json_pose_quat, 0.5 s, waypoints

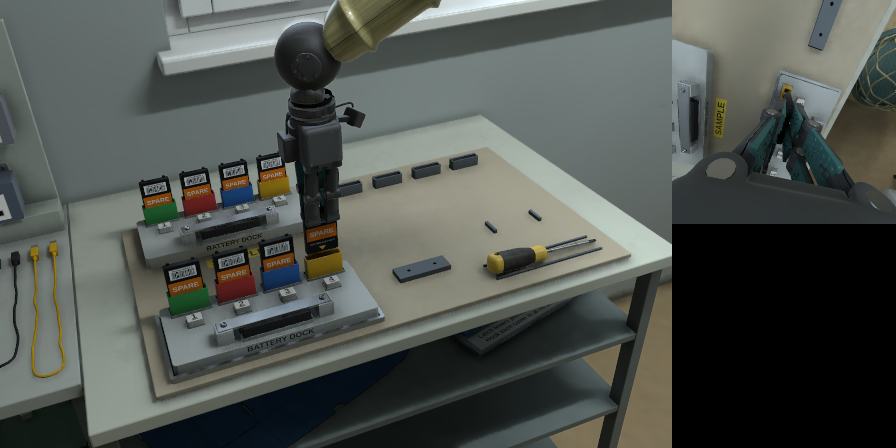R 755 -8 152, 0 0 -100, -95 33 0, 8. Base. Camera 71 503 667, 66 -52 -54, -64 -76 -5
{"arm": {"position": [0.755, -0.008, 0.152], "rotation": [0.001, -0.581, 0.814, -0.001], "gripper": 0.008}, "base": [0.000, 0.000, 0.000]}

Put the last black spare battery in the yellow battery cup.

{"arm": {"position": [0.755, -0.008, 0.139], "rotation": [0.002, -0.582, 0.813, -0.001], "gripper": 0.000}}
